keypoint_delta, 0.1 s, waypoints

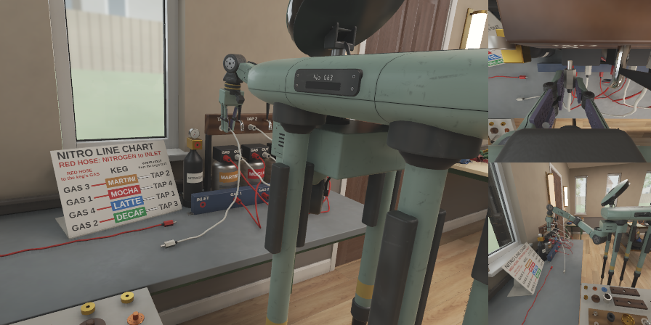R -54 187 1270, -7 99 12, 87 0 50, 19. Base. Camera 1271, 1 25 97, 100 -5 0

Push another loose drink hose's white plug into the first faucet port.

R499501502515500509483499490 B500501500
